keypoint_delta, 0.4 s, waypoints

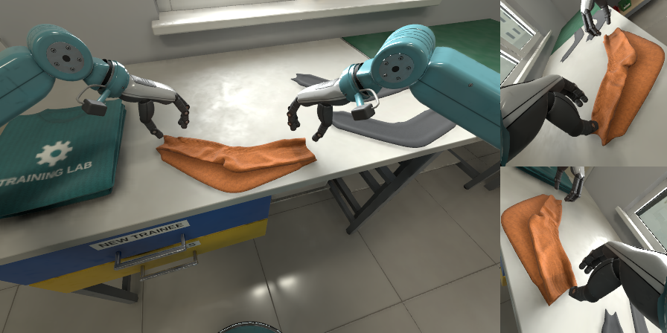R 131 333 370, -1 100 0, -74 -1 67, 43, tips 15 18 125, 21 76 125, 4 76 125. L -190 333 378, 1 100 0, -79 1 -62, 44, tips 15 -18 124, 21 -77 125, 5 -77 125. Base. Head 0 52. Camera 1193, 0 79 62, 100 0 0

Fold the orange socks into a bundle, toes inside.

R507500492550505526429494469t500477500i500522500m500522500 L490499496453505530567495463t500522500i500478500m500479500 B500500500
